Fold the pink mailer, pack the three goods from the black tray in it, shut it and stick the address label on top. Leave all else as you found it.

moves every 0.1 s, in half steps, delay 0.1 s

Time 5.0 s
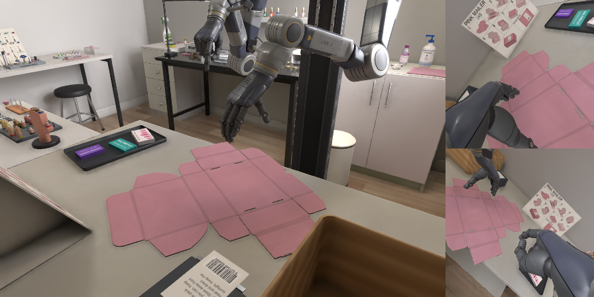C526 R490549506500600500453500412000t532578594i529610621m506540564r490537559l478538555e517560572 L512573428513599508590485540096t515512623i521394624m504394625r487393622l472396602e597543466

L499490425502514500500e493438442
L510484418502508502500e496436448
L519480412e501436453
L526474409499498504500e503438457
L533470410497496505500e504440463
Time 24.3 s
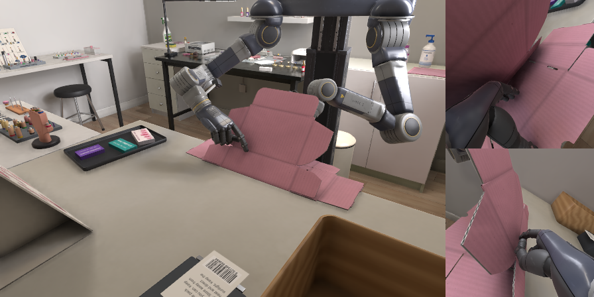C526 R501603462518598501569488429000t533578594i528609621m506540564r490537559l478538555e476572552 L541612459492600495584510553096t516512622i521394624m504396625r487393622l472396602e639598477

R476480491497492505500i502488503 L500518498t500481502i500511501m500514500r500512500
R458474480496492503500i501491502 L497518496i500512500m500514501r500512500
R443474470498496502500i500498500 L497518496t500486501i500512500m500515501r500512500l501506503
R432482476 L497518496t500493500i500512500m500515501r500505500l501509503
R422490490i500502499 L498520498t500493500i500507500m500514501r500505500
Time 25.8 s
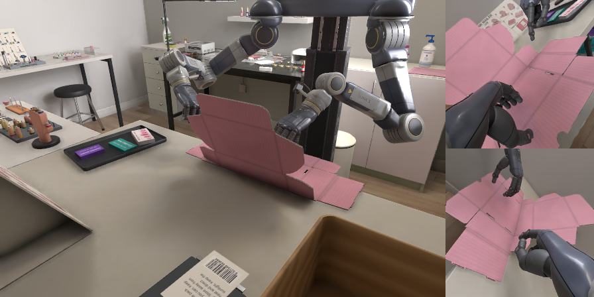C526 R477596479489597478570492429000t533578594i529610622m506540564r490537559l478538555e478575576 L545606463484598492587518547054t515486624i521419625m504415625r488415622l473413609e644599481

R574534468 L528490526492512515500t500502500e548510559
R572534453 L528488524492512515500e560494537
R571534447 L528492524492510515500e573478513
R567534447500500502500 L526500524494510515500e581466500
R541532463 L524508525494508515500
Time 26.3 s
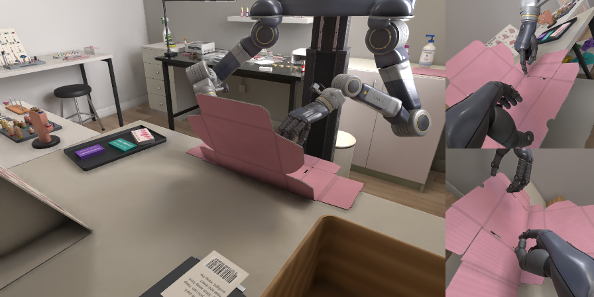C526 R496605470487596477570493429000t533579594i529610622m506540564r490537559l478538555e483581571 L551603470469594487588534535060t515491625i521416625m504415625r488415622l473413609e659599494

R510530484 L520514523495506517500
R494532499 L516522522495506519500
R491534505 L513528518495506519500e556462510
R495524505 L508538511495502519500e541472514
L502548502495502517500e522488523
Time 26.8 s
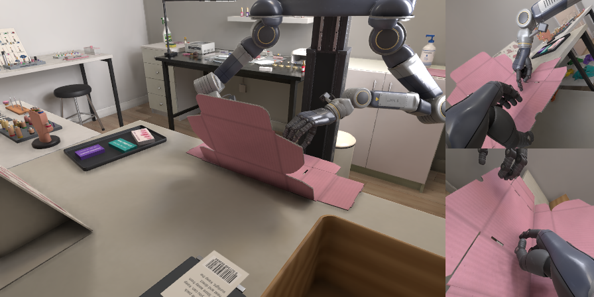C526 R500613466487596476570492429000t533578594i528613620m506540564r490537559l478538555e485585568 L556607475453587484582550527060t515491625i521416625m504415625r488415622l473413609e678588496

L485536484498502510500e497502494
Ri502494502 L471512468e475508457
Ri502493503 L469474468501498496500e468506440
Ri502492503 L477442479502496490500e466502434
R500512502i502492503 L475432482504494485500e447508431
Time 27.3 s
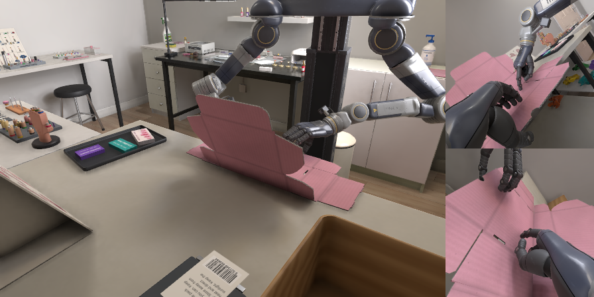C526 R500614466489596475570490429000t533578594i528615619m506540564r490537559l478538555e486585569 L551612471447583483579556526060t515491625i521416625m504415625r488415622l473413609e677588491

Ri503491503 L464434475505492483500e419518432
Ri504490504 L453444471507488481500t500492500e394524440
L448458467507484481500t500489500e382518443
Ri504489504 L445474460507486483500t500488500e391506450
Ri505487505 L446488450507488483500t500488500
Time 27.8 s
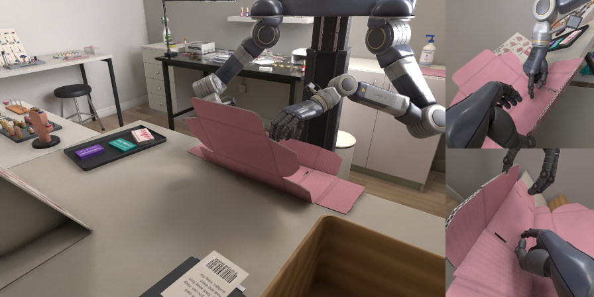C526 R500614465488596475570490429000t533578594i527616618m506540564r490537559l478538555e486586569 L543598464462591484584541535067t515498624i521416625m504415625r488415622l473413609e654591473

Ri505486505 L451510445507490483500t500487500
Ri505485505 L453532445506490485500t500487500
Ri505484505 L468530460505492491500t500488500
Ri505483505 L487516484
hold
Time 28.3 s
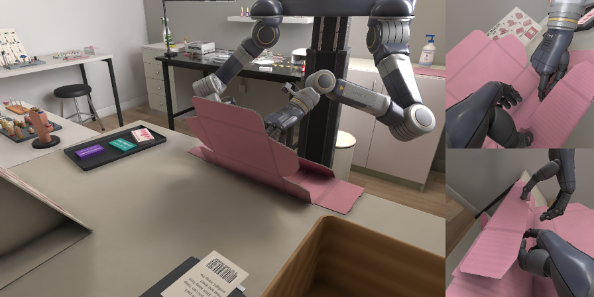C526 R500614465488596475569490429000t533578594i527615619m506540564r490537559l478538555e486586569 L530600451479597489585524547060t514490624i521416625m504415625r488415622l473413609e636586461

Ri505482506 L502502498498500500500t501492500
hold
Ri505482506 Lt501493500
Ri505480506 L514494500501502496500
L535480505505506491500t501494500
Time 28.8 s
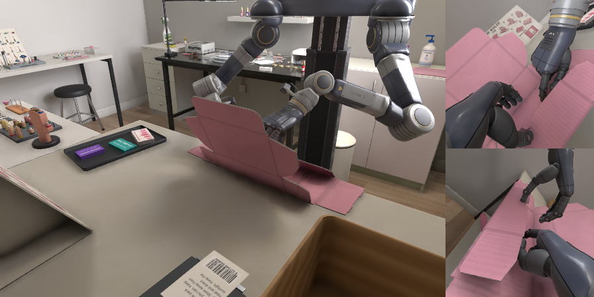C526 R500614465488596474569489429000t533578594i528614620m506540564r490537559l478538555e486586569 L529600451479597489585524547059t515489624i521416625m504415625r488415622l473413609e635586461

L550478508506504489500
L555490516506496487500t499499500
Ri504480505 L548512511507492483500t499501500e516496498
Ri504479505 L536534498509492482500t498502500e512496498
Ri503479505 L521544489511492478500t498503500
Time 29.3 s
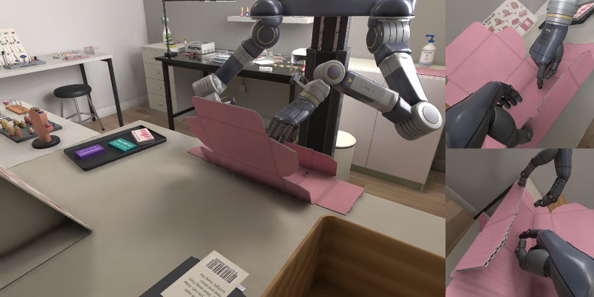C526 R500614465489596474569489428000t533578594i529613621m506540564r490537559l478538555e486586569 L541598454490599495587511548054t516485624i521416625m504415625r488415622l473413609e639584459

Ri503478505 L506544487514494474500t498503500
Ri503478505 L498536490511498480500t498503500
Ri503478505 L497528496505500491500
Ri503477505 L503522504t499501500
L507518509
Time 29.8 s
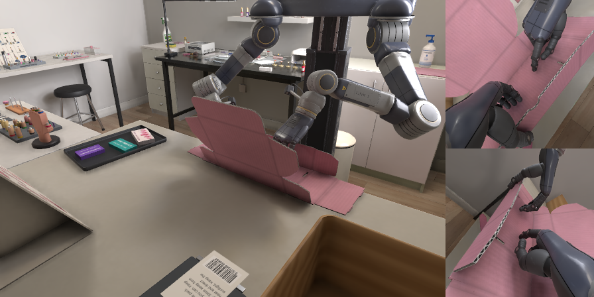C526 R500614465489596474569489429000t533578594i529611621m506540564r490537559l478538555e486586569 L544609451507600505585491552060t514490624i521416625m504415625r488415622l473413609e636583458

R500490510509502505500 L505512507
R500456514511512504500i502477505
R493436531512518500500i501483502 L503510506t501500500
R483434559513522494500i498506499 Li500501501m500502501
R479444576513524490500i498517497e493482546
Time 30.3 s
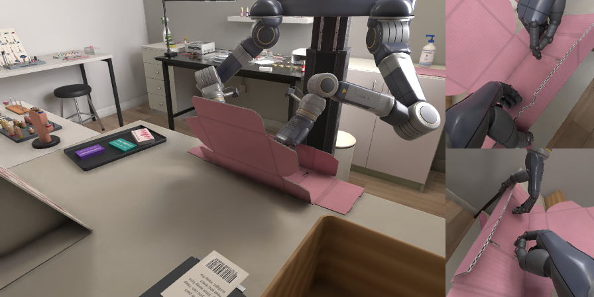C526 R500606469488597480563492423000t533578595i532589626m506540564r490537559l478538555e484583569 L544610452506600503585493552061t514491624i521415625m504415625r488415622l473413609e638584459

R482454580512524488500i497518497e500486551
R487462583512526488500i498512497e508492553
R491472586512528486500i499506498 Li501501500
R503480585512528486500 Lm501502500
R514486581512528486500i500502499
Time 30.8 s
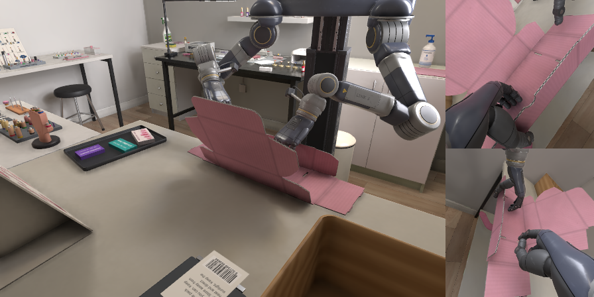C526 R495594491495600493541496409000t533578595i529608622m506540564r490537559l478538555e486581584 L544610452505600503585494552061t515491624i521415626m504415625r488415622l473413609e638584460

R536498575510526488500 Li501501500
R557512568509524491500e568530550 Li501502500m500502500
R547512545505516493500 Lt501499500
R521504519
hold
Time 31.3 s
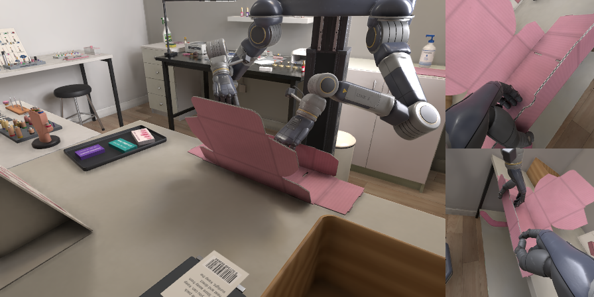C526 R505594510505600500519500402000t533578595i529610621m506540564r490537559l478538555e501587597 L545610452506600503585494553060t515491624i521415625m504416625r488415622l473413609e638584460

hold
hold
Lt499499500
R504508497
R508534489 Lm500500501
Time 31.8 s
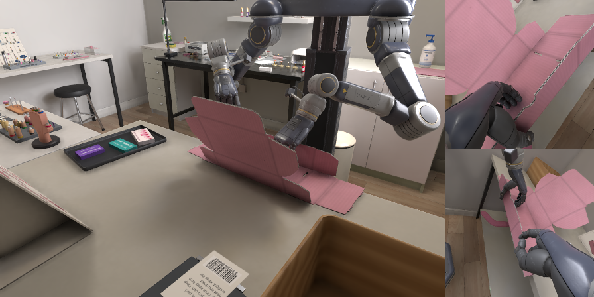C526 R505594511505600501519500402000t533578595i529610621m506540564r490537559l478538555e501588597 L544610452505600503585494552059t516491624i521415625m504417625r488415622l473413609e638584460

R505548477
R484526462 Li500502500
R470500448 Lm499499501
R476492437
R496490432i499501500 Lt500501500
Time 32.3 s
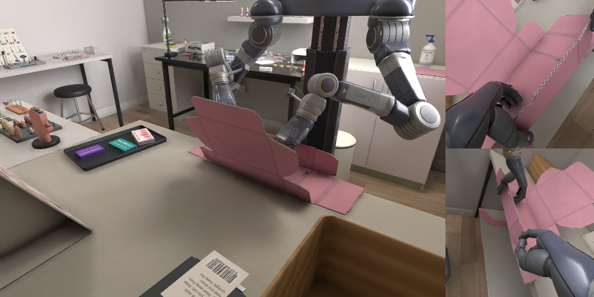C526 R503601502505600501519500402000t533578595i529609621m506540564r490537559l478538555e500589592 L544610452506600503585494552059t515490624i521416625m504417625r488415622l473413609e638584460

R520490434
R542492445 Lm500498500
R557494461i500504499e481498456 Lm500497500
R565496478e491502467 Lm500497501
R568500498
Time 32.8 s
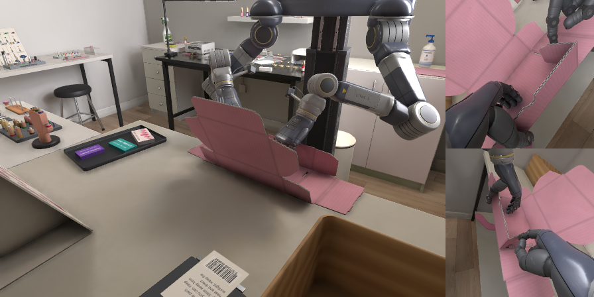C526 R509599486505600502519501402000t533578595i528608622m506540564r490537559l478538555e489587576 L544610452506600503585493552059t515491624i521416625m504417625r488415622l473413609e638584459

R562502511i501502499 Lt500499500m500497501
R536500511i502502499
R498498502
R453498495i502500500 Lm501497501
R414498495500500500500i502499500 Li500502501
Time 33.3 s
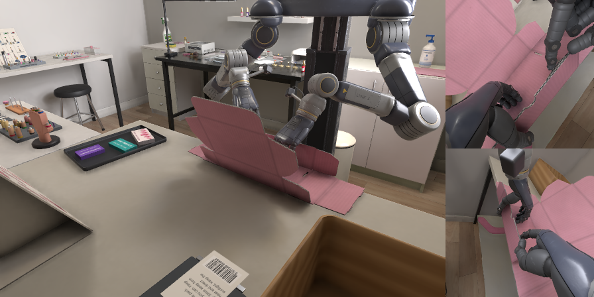C526 R520599487505600501519500402000t533578595i528612621m506540564r490537559l478538555e490589574 L545610452506600503585494552060t515491624i521415625m504416625r488415622l473413609e638584460

R399498503500502500500i500498501
R398498510e486478526 Lm500496501
R399498501500504500500e480476515
R399500489i499499500e476476500 Lt500499500
R400504481500504500500e474474488
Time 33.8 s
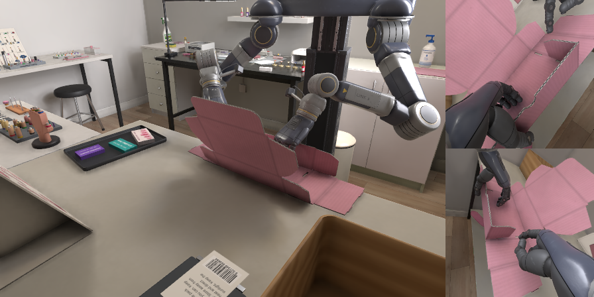C526 R494599487505600501517500401000t533578595i529611621m506540564r490537559l478538555e486584579 L545610452505600503585494552060t515491624i521416626m504416625r488415622l473413609e638584460

R406510468e472474476
R423520445500504502500e471478456
R449526429e477484443
R492522436e488492451 Li501501499
R530510459498502500500e500502474
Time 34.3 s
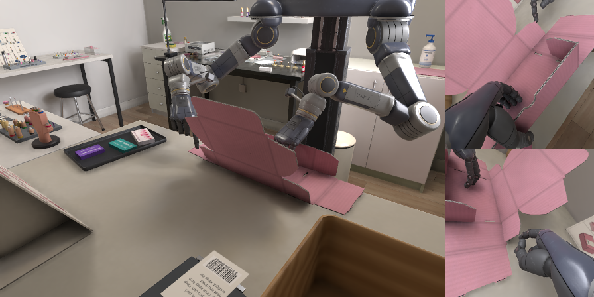C526 R471603475506600502514501401000t533578595i528610621m506540564r490537559l478538555e479577570 L544610452505600503585494552060t515491624i521416626m504415625r488415622l473413609e638584460

R544490499498506500500
R547474529498508502500
R552472534500510502500
R558476523500512500500
R562480509500512500500i501500500
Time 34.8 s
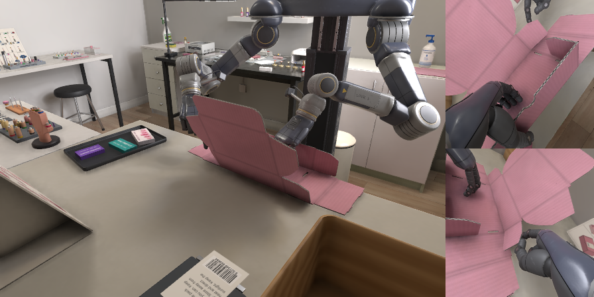C526 R481600475505600500508500400000t533578595i528610621m506540564r490537559l478538555e481579570 L545610452506600503585493552060t515491624i522416625m504415625r488415622l473413609e638584460

R564486496502510500500
R562496480500506500500e498500474 Li499500501
R556506467500504498500i502501500e497500466 Lm499498501
R542518457
R527528449500500500500
